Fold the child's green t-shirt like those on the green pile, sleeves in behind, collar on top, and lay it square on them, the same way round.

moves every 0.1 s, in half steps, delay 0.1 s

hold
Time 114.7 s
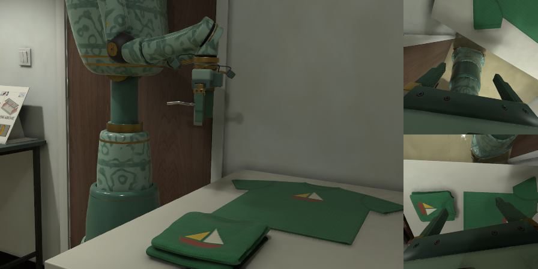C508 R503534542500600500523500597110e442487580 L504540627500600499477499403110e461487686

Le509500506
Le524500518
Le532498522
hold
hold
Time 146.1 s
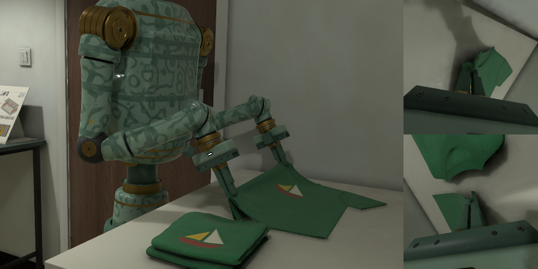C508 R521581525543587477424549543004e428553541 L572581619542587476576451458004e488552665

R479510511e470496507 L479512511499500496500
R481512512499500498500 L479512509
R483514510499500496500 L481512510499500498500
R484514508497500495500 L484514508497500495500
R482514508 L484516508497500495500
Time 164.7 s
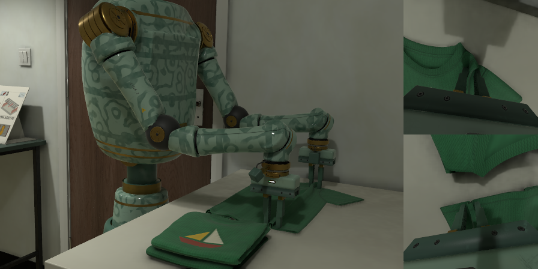C508 R546595512500600500412500548017e477542531 L597595605500600499588499452016e533543638

R496506501 L493506502502500500497
R495506503 L493506502502500500494
R493506502500500502497 L493506502
R493504502500500502496 L493506502
L493506502500500500497
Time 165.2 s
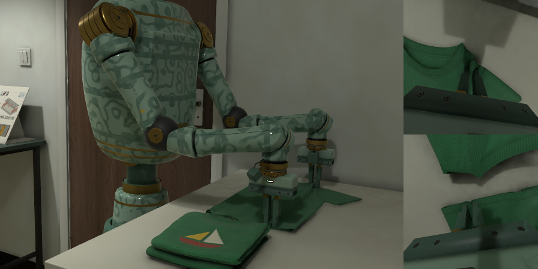C508 R545595512500600499412500548008e476542532 L596595606501600500588499452009e532544639

R496506501 L493506502
R493506502502500500497 L495506503500500502503
L493506502500500502495
R496506501
R496506501 L495506503
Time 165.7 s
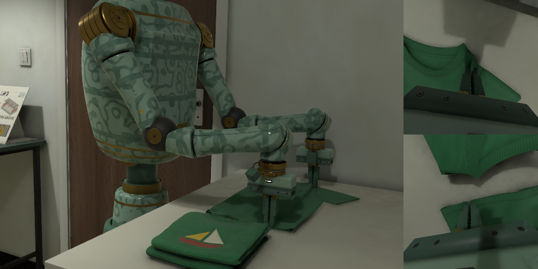C508 R545595513500600500412500548004e475542532 L595595606501600499588499452004e531544639

hold
hold
L498506501
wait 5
R496504501
hold
R498506501
hold
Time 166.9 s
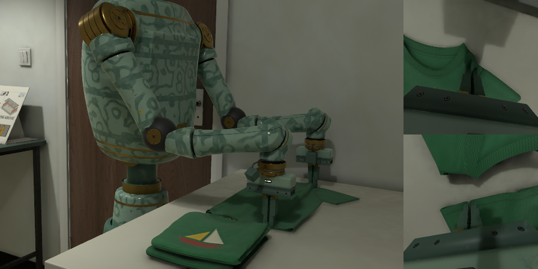C508 R545595513500600500412500548004e475543532 L595595606501600499588499452004e530544639

L498508501
hold
L498506501
R498504500
hold
hold
R498506500
hold
hold
hold
R498504500
hold
hold
R498506501
hold
hold
R498504500
hold
R498506500
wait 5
R498504500
hold
hold
R498506501
hold
hold
R498504500
hold
R498506500
hold
hold
hold
hold
R498504500
hold
hold
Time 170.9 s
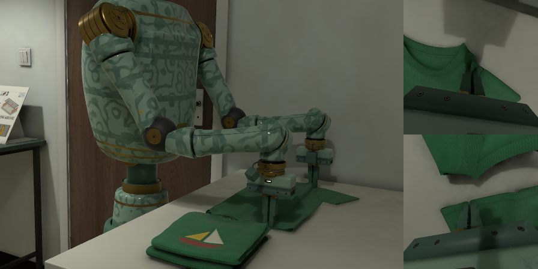C508 R545595513500600500412500548004e475543532 L595595606501600499588499452004e531544639

hold
Le505500514
Le512498526
R498502501 L498504501e512496526
R496498501 L495498503501502502500e504500511
R493490502 L492492506e495504497
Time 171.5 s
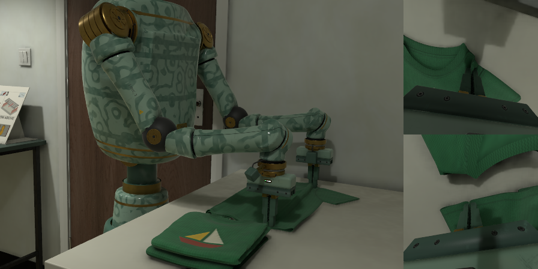C508 R544595513500600500412500548004e475543532 L595595606500600500588500452004e533544643

R491482502 L490484506
R489478504 L490478506502500500500
R486478505 L488478507
R486478507498502500500 L486476507
R484476508 L484476506
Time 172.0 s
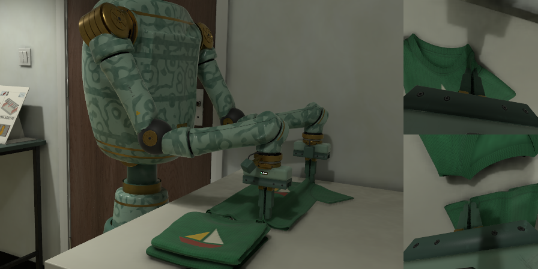C508 R541590514500600499413501549004e471545530 L592589608500600500588500452003e529546641

R483474510 L484476508500500498500
R483474510500498498500 L483474510
R481476510499500498500 L481474510499502498500
R481476510499500498500 L481474510
R481474510 L481474510499500498500
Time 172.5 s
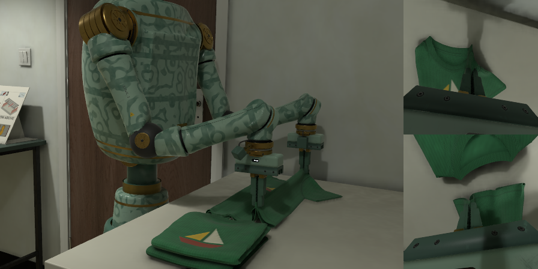C508 R537582517503600498413503548004e466546528 L587582611502600499587498451003e523548640

R481474510500500498500 L481476510
R481476510499500498500 L482476508
R483478510 L484476508500500498500
R484478508e488496474 L484478508499500498500
R486480507500500498500e488496474 L486482507e478500472
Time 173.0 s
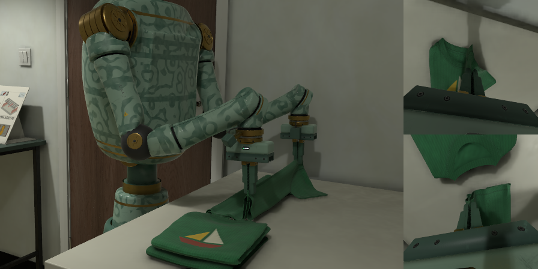C508 R532576520504600497413505548004e462546522 L583576613504600498587495452003e517549634

R486482507499500498500 L486482507500500498500e479498466
R486486507 L488484507500500498500e481498469
R490488506 L490488506e486496474
R495494503 L495494503
R498498501 L498498501
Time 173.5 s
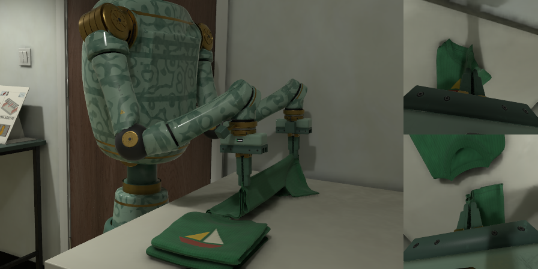C508 R529572521506600496413507548004e460546518 L580572615505600497587494452003e513548627

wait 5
R500500500 L500500500
Re497498512 Le501498515
Re493496519 Le500494525
Re492490525 Le499490531
Re492486527 Le499486537
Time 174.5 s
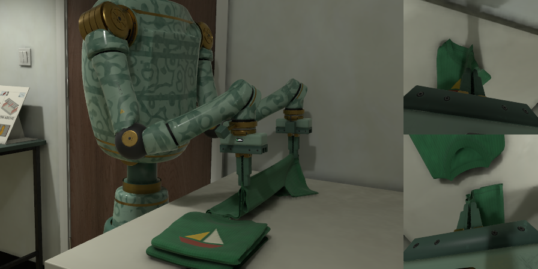C508 R529572521505600496413506548004e459544522 L580572615505600498587494452003e513547631

R500502500e491482531 Le500480541
Re490480535 L500502500e500476543
Re489476536 Le500470543
Re490470535 Le498466541
Re492466535 Le499462537
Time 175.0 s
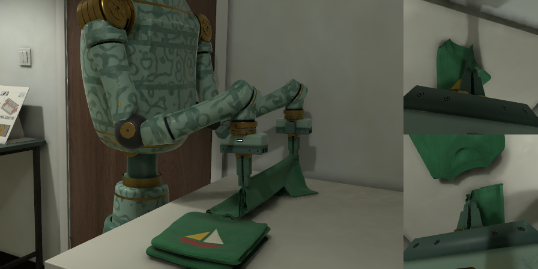C508 R529573521505600497413506548004e457538531 L580572615505600498587494452003e514539642

Re492464533 L498500501e498460534
Re493464531 Le499460531
Re495462528 Le500460525
Re494462523 Le499460520
Re497462522 Le500458518
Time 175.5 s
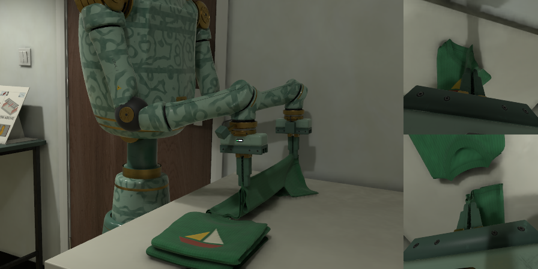C508 R529573521505600497413506548004e456527538 L580572615505600498587494452003e514528649

R500498500e497460520 Le500458516
Re498460516 L501498502e501458513
Re499460514 Le502460511
Re499466512 L500498500e502464509
R500498500e500472508 Le501470506
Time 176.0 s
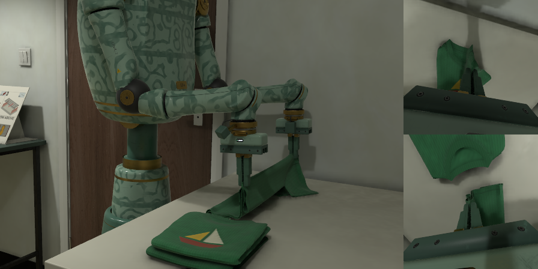C508 R529573521505600496413506548004e457516543 L580572615505600498587494452003e515516652

Re501476506 Le501476504
R500496500e499482504 L500496500e500480502
Re499488504 Le500486502
hold
hold
